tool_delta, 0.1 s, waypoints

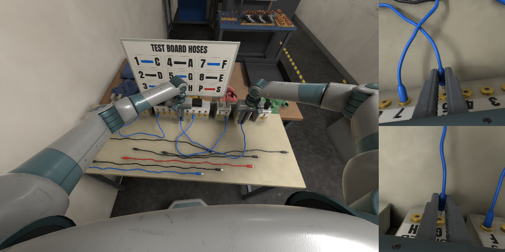R 316 702 502, -1 100 0, -100 -1 7, 12. L -53 702 525, 0 100 0, -100 0 6, 12. Base. Head -5 56. Camera 764, 0 83 56, 100 0 0

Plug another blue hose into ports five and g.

R484500500500500500488 L484499499500500500488 B501500500 E502499
